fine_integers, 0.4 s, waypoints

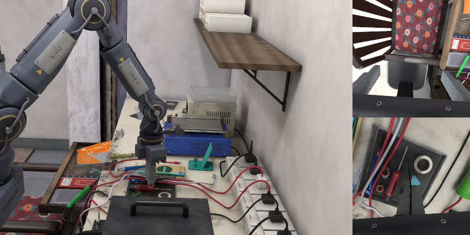R 225 -570 69, 0 0 -100, -90 -43 0, 1. L 446 -13 294, 0 0 -100, 0 -100 0, 110. Camera -858 -594 651, 94 -4 -33, -2 -100 5
22468,-57023,6897,26515,-16784,-26,97,44583,-1308,29356,-31409,4,19,11000

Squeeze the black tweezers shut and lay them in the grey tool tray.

22072,-56794,4427,26494,-16794,-34,0,44549,-1325,29366,-31417,4,0,11000
